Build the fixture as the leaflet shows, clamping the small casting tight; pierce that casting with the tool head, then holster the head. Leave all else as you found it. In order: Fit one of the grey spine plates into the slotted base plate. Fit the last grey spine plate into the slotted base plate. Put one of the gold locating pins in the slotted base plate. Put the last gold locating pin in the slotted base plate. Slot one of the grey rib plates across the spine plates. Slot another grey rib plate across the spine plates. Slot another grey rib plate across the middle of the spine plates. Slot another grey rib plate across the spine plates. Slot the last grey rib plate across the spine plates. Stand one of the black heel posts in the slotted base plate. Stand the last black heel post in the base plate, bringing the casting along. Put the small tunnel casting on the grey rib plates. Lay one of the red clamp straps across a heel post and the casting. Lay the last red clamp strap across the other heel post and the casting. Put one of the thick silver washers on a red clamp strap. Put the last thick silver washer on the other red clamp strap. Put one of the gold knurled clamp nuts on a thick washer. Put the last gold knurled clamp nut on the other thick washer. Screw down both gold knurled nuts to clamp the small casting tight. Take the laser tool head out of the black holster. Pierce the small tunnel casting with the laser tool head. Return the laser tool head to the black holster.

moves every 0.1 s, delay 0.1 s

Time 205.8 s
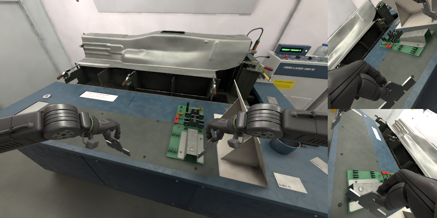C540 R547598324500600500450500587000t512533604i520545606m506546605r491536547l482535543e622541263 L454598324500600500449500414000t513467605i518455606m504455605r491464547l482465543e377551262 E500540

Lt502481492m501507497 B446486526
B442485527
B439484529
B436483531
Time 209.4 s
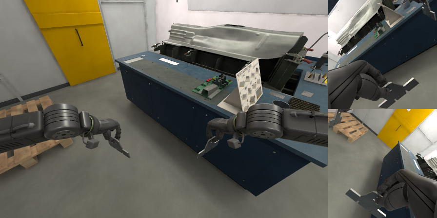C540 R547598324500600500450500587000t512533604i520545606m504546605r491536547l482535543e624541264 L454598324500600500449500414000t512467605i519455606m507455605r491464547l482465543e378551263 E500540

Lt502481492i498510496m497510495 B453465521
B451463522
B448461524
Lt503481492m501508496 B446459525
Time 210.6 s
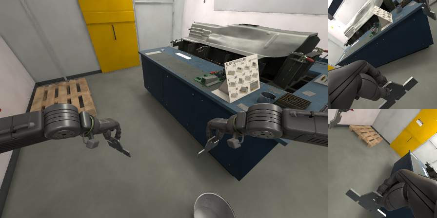C540 R547598324500600500450500587000t512533604i520545606m504546605r491536547l482535543e624541264 L454598325500600500449500414000t513467605i520455606m507455605r491464547l482465543e379551262 E500540

B441455527
B442456526
B444457526
B445459525
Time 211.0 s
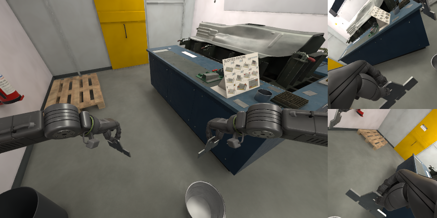C540 R547598324500600500450500587000t512533604i520545606m504546605r491536547l482535543e624541264 L454598325500600500449500414000t513467605i520455606m507455605r491464547l482465543e379551262 E500540

B447461524
B449462523
B452463522
B454466521
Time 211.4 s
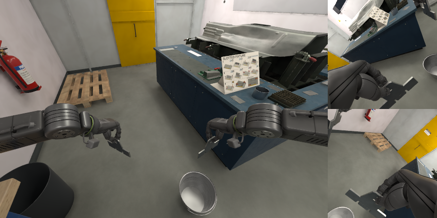C540 R547598324500600500450500587000t512533604i520545606m504546605r491536547l482535543e624541264 L454598325500600500449500414000t513467605i520455606m507455605r491464547l482465543e379551263 E500540

B457468520
B461471518
B464473516
B468476515
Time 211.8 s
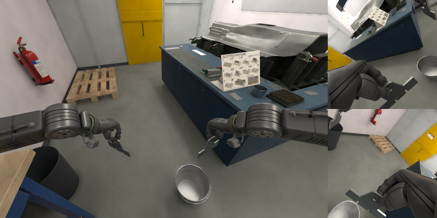C540 R546598325500600500450500587000t512533604i520545606m504546605r491536547l482535543e623541265 L454598325500600500449500414000t513467605i520455606m507455605r491464547l482465543e378551264 E500540

B472479513
B475482511
B479485509
Li499509496m498510494 B484488508
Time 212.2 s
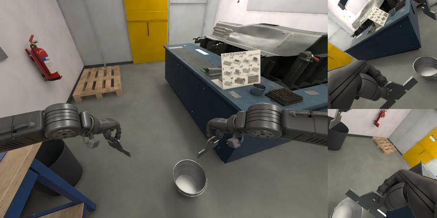C540 R546598324500600500450500587000t512533604i520545606m504546605r491536547l482535543e622541265 L454598325500600500449500414000t513467605i520455606m507455605r491464547l482465543e377551265 E500540

B488491506
B492495503
hold
Li497508497
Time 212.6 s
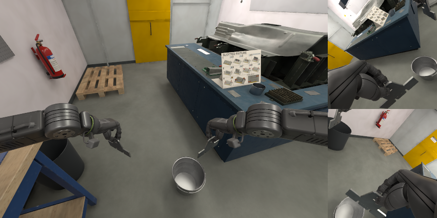C540 R546598325500600500450500587000t512533604i520545606m504546605r491536547l482535543e621541266 L454598325500600500449500414000t513467605i522455606m507455605r491464547l482465543e377551267 E500540

hold
hold
hold
hold
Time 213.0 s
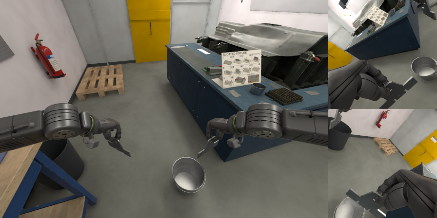C540 R547598324500600500450500587000t512533604i520545606m504546605r491536547l482535543e622541265 L454598324500600500449500414000t513467605i521455606m507455605r491464547l482465543e377551266 E500540

B500498500
B501494501
B502488501
B503483501
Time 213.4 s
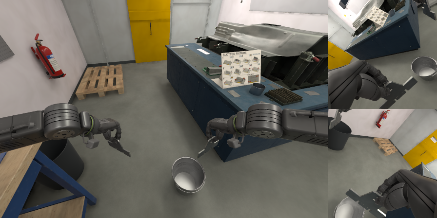C540 R547598324501600500450500587000t512533604i520545606m504546605r491536547l482535543e624541266 L454598325500600500449500414000t513467605i521455606m507455605r491464547l482465543e379551266 E500540

B504479502
B505474503
B506469503
B507465503
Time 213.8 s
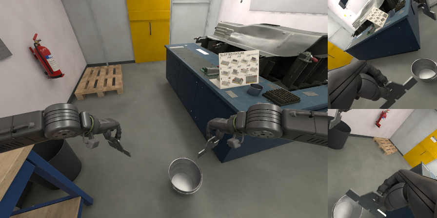C540 R547598324500600500450500587000t512533604i520545606m504546605r491536547l482535543e624541266 L454598325500600500449500414000t513467605i521455606m507455605r491464547l482465543e379551266 E500540

B508461503
B509456504
B510452505
B510448505
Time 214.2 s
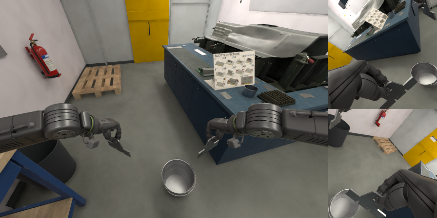C540 R547598324500600500450500587000t512533604i520545606m504546605r491536547l482535543e625541266 L454598325500600500449500414000t513467605i521455606m507455605r491464547l482465543e380551266 E500540

B511445505
Lt503481492m498509495 B511442505
B512439505
B513436506
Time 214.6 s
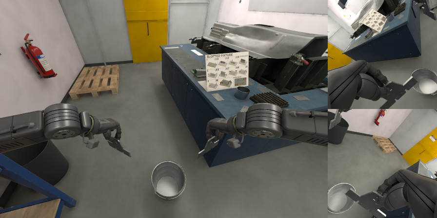C540 R547598324500600500450500587000t512533604i520545606m504546605r491536547l482535543e626541266 L454598324500600500449500414000t514467605i521454606m507455605r491464547l482465543e381551266 E500540

B513434506
B513431506
B514429507
B515428507
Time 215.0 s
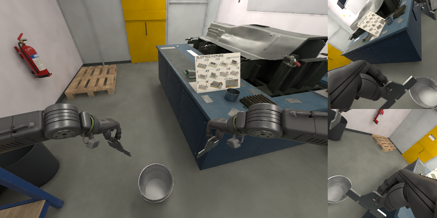C540 R547598324500600500450500587000t512533604i520545606m504546605r491536547l482535543e626541267 L454598325500600500449500414000t514467605i521454606m506455605r491464547l482465543e381551266 E500540

B514428507
B514427507
Rt504518493i497489496 B515426507
B515425506
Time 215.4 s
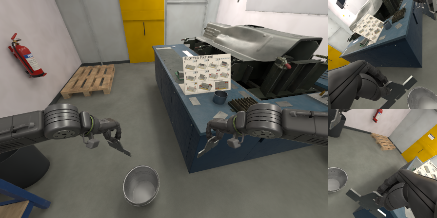C540 R547598324500600500450500587000t512533604i520545606m504546605r491536547l482535543e626541267 L454598324500600500449500414000t514467605i521454606m506455605r491464547l482465543e381551267 E500540

B515426506
B514427507
B514428507
B514428507
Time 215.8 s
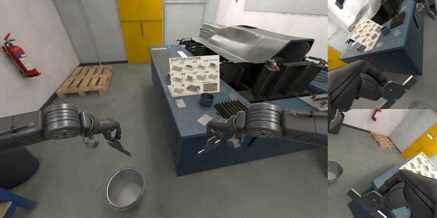C540 R546598324500600500450500587000t512533605i518545606m504545605r491536547l482535543e626541266 L454598324500600500449500414000t514467605i521454606m506455605r491464547l482465543e380551266 E500540

B514430506
B514432506
B513434506
B512437506
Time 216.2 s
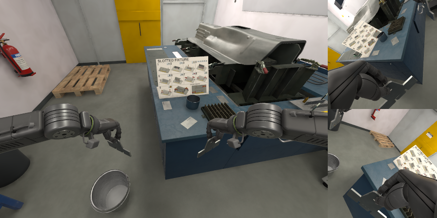C540 R546598324500600500450500587000t512533605i518545606m504545605r491536547l482535543e625541266 L454598324500600500449500414000t514467605i521454606m506455605r491464547l482465543e380551266 E500540

Rt503518493i499489495 B512440505
B511443505
B511446505
B510449505
